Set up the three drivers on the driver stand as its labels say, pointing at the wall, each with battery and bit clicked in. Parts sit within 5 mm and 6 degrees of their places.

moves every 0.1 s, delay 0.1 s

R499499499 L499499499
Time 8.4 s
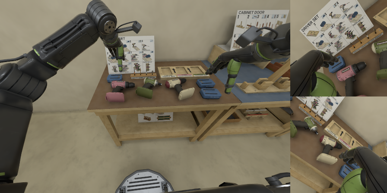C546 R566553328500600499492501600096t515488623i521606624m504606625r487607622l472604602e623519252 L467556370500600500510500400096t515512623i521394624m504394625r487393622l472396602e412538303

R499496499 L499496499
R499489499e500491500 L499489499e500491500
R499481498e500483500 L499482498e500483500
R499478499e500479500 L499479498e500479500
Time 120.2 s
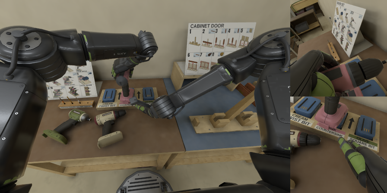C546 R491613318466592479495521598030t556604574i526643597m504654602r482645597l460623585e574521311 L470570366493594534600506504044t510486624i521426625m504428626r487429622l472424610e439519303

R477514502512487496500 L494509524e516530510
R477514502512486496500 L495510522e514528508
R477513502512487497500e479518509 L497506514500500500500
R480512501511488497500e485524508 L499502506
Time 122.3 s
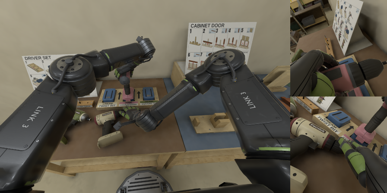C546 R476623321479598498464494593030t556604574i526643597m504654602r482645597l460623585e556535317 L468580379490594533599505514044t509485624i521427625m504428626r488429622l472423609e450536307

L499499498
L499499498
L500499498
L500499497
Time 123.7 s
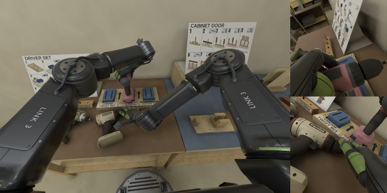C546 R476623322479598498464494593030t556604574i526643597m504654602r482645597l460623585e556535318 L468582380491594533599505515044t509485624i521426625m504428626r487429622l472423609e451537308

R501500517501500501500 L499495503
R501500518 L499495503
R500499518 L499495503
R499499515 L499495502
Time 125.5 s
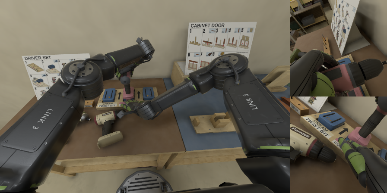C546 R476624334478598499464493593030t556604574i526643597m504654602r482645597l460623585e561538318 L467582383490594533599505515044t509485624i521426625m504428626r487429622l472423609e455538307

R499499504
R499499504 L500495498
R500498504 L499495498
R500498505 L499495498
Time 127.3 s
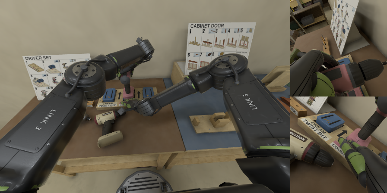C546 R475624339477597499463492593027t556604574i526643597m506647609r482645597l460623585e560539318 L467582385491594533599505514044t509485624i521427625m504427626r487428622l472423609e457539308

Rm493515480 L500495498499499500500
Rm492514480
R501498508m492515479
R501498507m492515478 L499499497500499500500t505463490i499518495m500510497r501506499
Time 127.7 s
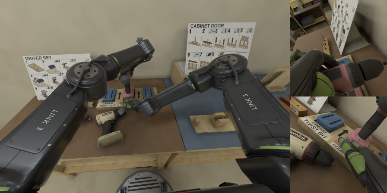C546 R475624339477597499463492593027t556604574i526643597m506648608r482645597l460623585e560539318 L467582385490594532599505514044t509485624i521427625m505427626r487428622l472422609e458539308

R501496502m492515478 Lt502487498i500506499m500503499r500502500l500501500
R502493495m491515477 L499499497500499499500t500501500i500499500m500499500r500499500l500499500
R502483488m492514478 Lt500503500i500497500m500497500r500497500l500497500
R502475482e502479496 Lt500504500i500495500m500495500r500495500l499494500
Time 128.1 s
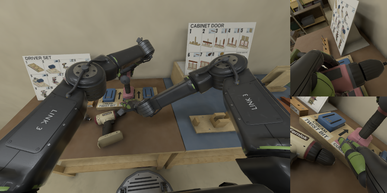C546 R475623337478598498463493593030t556604574i526643597m503654602r482645597l460623585e561538318 L467582385490594533599505515046t509487624i521426625m504427626r487428623l472422609e457539307

R501466479m504498503 Lt503513499i500482500m500484499r500483499l500488499
R501459483m506493511 L500499497t505521499i500473500m500475500r500475499l500481496
R500462488m506492511 Lt505517500i500479500m500478500r500477499
R500472491 Lt503509500i500491499
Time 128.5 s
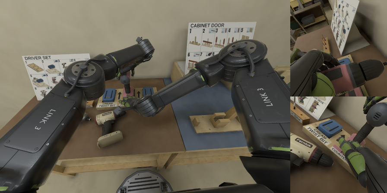C546 R476610330478597499465492593031t556604574i526643597m501657597r482645597l460623585e562527315 L467582384490594533599505515076t511500624i521408626m504411626r487412622l472409608e457539307

R500485495 L499500499t502501501l500497498
Rm501499500
Rm500499500
Rm500503496 Lt500499500
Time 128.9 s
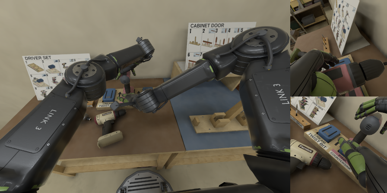C546 R476602328478598499465493593028t556604574i526643597m504650606r482645597l460623585e563521313 L467582385490594533599505515095t515509624i521399625m504399626r487399622l473402606e457539307

Rm500505494
hold
R499499499
hold
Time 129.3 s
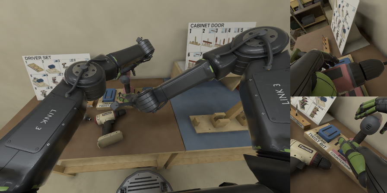C546 R476602328478598499464493593028t556604574i526643597m504650606r482645597l460623585e563521313 L467582385490594533599505515094t515508624i521399625m504399626r487399622l473402606e457539307

hold
R499499499m500499500
Rm500503496
hold
Rt503498501i500499501m500502498
Rt517482511i499492509m500499501r501498502
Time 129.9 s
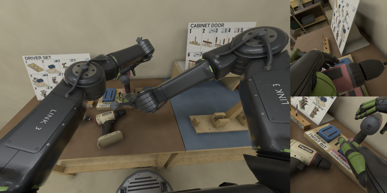C546 R476602328478598499464493593028t556604574i526643597m504649607r482645597l460623585e563521313 L467582385490594533599505515094t515508624i521399625m504399626r487399622l473402606e457539307

Rt521454529i497478519m500483511r502490509l502497504
Rt502426543i495468523m500466517r503479517l505493508
Rt460410541i496476516m500464514r504474518l509487513
Rt444427524m500477507r503476514l509485513
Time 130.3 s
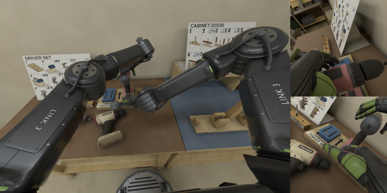C546 R476602328478598499464493593049t576564600i523623615m504633618r484635606l462620589e563521313 L467582385490594533599505515094t515508624i521399625m504399626r487399622l473402606e457539307

Rt455456506i499492503m500488502r502483508l506489508
Rt476480498i500494503r501489504l503494504
Rt490491498l501498502
Rt494496499l501498502
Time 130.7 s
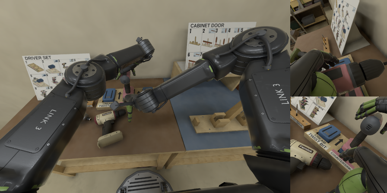C546 R476602328478598499464493593096t519491624i521607624m504607625r487608621l471605601e563521313 L467582385490594533599505515094t515508624i521399625m504399626r487399622l473402606e457539307

Rt497498499m500499500
Rl501500500
hold
hold
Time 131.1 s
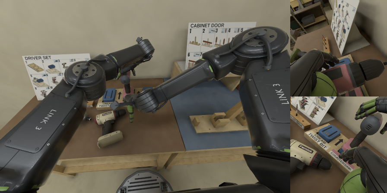C546 R476602328478598499464493593096t515488623i521606624m504607625r487607621l472603603e563521313 L467582385490594533599505515094t515508624i521399625m504399626r487399622l473402606e457539307

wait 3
R505499499500502500500t500507501i500493501m500494500r500495500l500496502 L500493497
R513499499499505499500 L500486494
R523498499499510499500t500506501m500494500r500495500l500496502 L501477491
R531498498499514498500t500505501i500497500m500499500r500496500e515494495 L503470488500501500500
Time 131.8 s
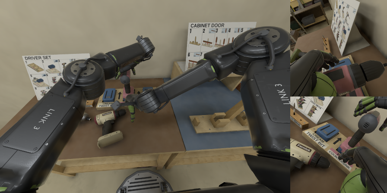C546 R479602328478598499468494594093t515493624i521600625m504602625r488603621l473599605e565521313 L467579384491594533599505515094t515508624i521399625m504399626r487399622l473402606e456537307

R536498497498516498500t500501500i500499500m500498500e515492493 L504467487499503500500
R538497498498517498500e517493492 L505469488499505499500
R539498498498517497500i500501500e519495492 L507477491499509498500
R538498498498517497500 L510484493498513497500
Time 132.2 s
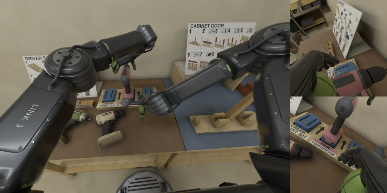C546 R496602328481598502493497600088t516496624i521598625m504599625r488599621l473596606e574518309 L470566379493594533599504509094t515508624i521399625m504399626r487399622l473402606e450527306

R538498499498518497500 L511488494498516497500
R538498499498518497500 L511490495498518497500
R539497498498517497500 L512492495497518496500
R539497498498517497500 L512492495497518496500
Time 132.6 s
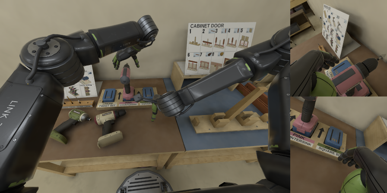C546 R511601328485599504516499599088t516496624i521599625m504599625r488599621l473596606e581518306 L475561377503595531599501488094t515508624i521399625m504399626r487399622l473402606e445524305

R538498498498517497500e518497489 L512491495498518496500
R538498498499517497500e518499488 L512491495498518496500
R538497498499517497500e524508488 L512491495498518496500
R539498499498518497500e526514488 L512492496498518496500
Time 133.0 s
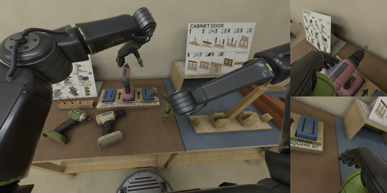C546 R528601327489599505541500591088t516496624i521599625m504599625r488599621l473596606e590517301 L481558375516596525592495462094t515508624i521399625m504399626r487399622l473402606e439521304

R539498499498518497500e525513488 L513491496498518495500
R538498499498517497500e525516487 L512492496498519496500
R538497499498517497500e524514485 L512492496498518496500
R538498498498518497500 L512492495497518496500
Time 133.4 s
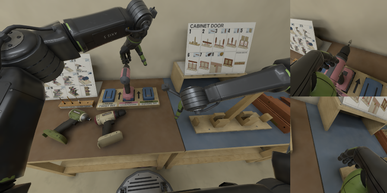C546 R545600327494600504563501577088t516496624i521599625m504599625r488599621l473596606e602523295 L487555374527595516578488438094t515508624i521399625m504399626r487399622l473402606e434520304

R538497498499518497500 L512491496498518496500
R538497498498517497500 L512491496498518496500
R537497499498516497500 L512492496498518496500
R534497499499515498500 L511492496498516496500
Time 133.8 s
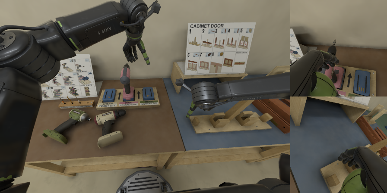C546 R563599327499600502581500558088t516496624i521599625m504599625r488599621l473596606e611527287 L493552372534594504558482420094t515508624i521399625m504399626r487399622l473402606e432521304

R525498499499512498500 L508494497499512497500
R516499498499508498500 L505496498499508498500
R507499499
hold
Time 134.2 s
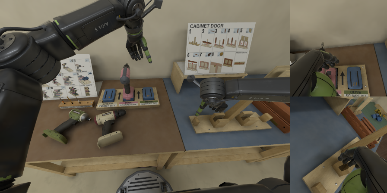C546 R574599326501600500590499543088t516496624i521599625m504599625r488599621l473596606e615530282 L497549371538592495541478411094t515508624i521399625m504399626r487399622l473402606e431522304

R499498499 L499498498
hold
hold
hold
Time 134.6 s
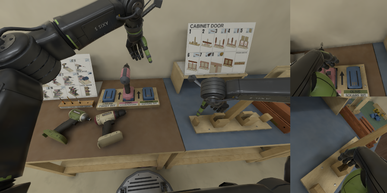C546 R575599326502600500591498542088t516496624i521599625m504599625r488599621l473596606e616530282 L498549371538592495540478411094t515508624i521399625m504399626r487399622l473402606e431522304

L499500499
R498498500 L499500500
hold
hold
hold
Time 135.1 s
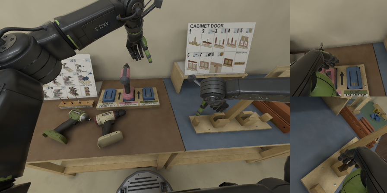C546 R575599327502600500591498542088t516496624i521599625m504599625r488599621l473596606e616530282 L498549371538592495540478411094t515508624i521399625m504399626r487399622l473402606e432522304

B500502500
B500507500
B500515500
B500524500
B500533500
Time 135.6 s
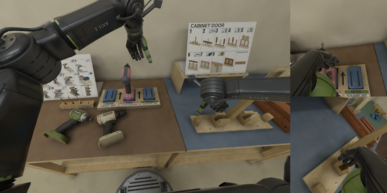C546 R574599327501600500591499542088t516496624i521599625m504599625r488599621l473596606e614530282 L497549371538592495540478411094t515508624i521399625m504399626r487399622l473402606e430522304

B500540500
L498499498 B500546500
B500552500
B500558500
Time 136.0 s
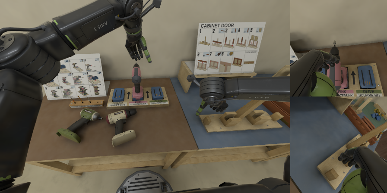C546 R574599327502600500591498542088t516496624i521599625m504599625r488599621l473596606e615530282 L497549371538592495540478411094t515508624i521399625m504399626r487399622l473402606e431522304

B501562500
B501566500
B500569499
B500571499
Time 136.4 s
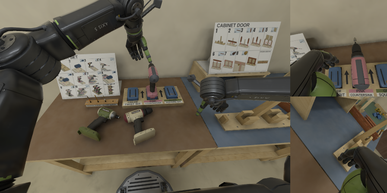C546 R574599327502600500591498542088t516496624i521599625m504599625r488599621l473596606e615530282 L497549371538592495540478411094t515508624i521399625m504399626r487399622l473402606e431522304

B500571500
B500571500
B500569500
B500567500
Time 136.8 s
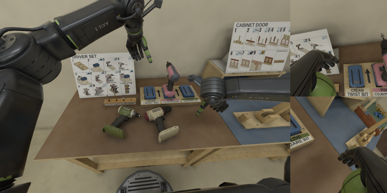C546 R575599327502600500591498542088t516496624i521599625m504599625r488599621l473596606e616530282 L498549371538592495540478411094t515508624i521399625m504399626r487399622l473402606e432522304

R500499499 B500564500
B500560500
B500555500
B501550500
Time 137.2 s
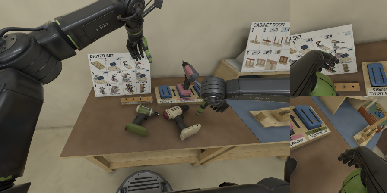C546 R575599327502600500591498542088t516496624i521599625m504599625r488599621l473596606e616530282 L498549371538592495540478411094t515508624i521399625m504399626r487399622l473402606e433522304

B501543500
B500536500
B500528499
B500520499
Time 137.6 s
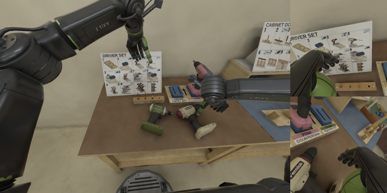C546 R575599327502600500591498542088t516496624i521599625m504599625r488599621l473596606e617530282 L498549371539592495540478411094t515508624i521399625m504399626r487399622l473402606e433522304

B500512500
hold
hold
hold
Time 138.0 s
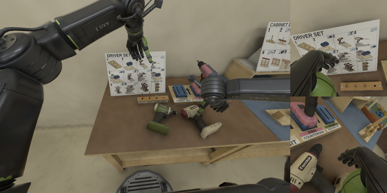C546 R575599327502600500591498542088t516496624i521599625m504599625r488599621l473596606e617530282 L498549371539592495540478411094t515508624i521399625m504399626r487399622l473402606e433522304

hold
hold
hold
hold
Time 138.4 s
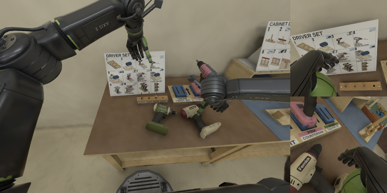C546 R575599327502600500591499542088t516496624i521599625m504599625r488599621l473596606e615530282 L498549371538592495540478411094t515508624i521399625m504399626r487399622l473402606e431522304

hold
hold
R500508498t499507500i500494500m500494500r500495500l500495502
R500518497500501500500
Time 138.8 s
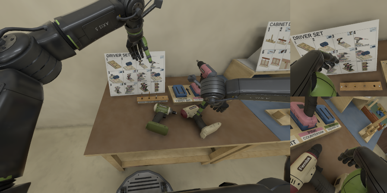C546 R575599327502600500591498542088t516496624i521599625m504599625r488599621l473596606e616530282 L498549371538592495540478411094t515508624i521399625m504399626r487399622l473402606e432522304

R500529496t500507500i500494500m500494500r500495500l500495502
R500536496500502501500t500506500i500494500m500495500r500495500l499495501
R500537496t500506500i500494500m500494500r500495500l499496500e498522509
R500534498t500506500i500494500r500495500l500497500e500524507
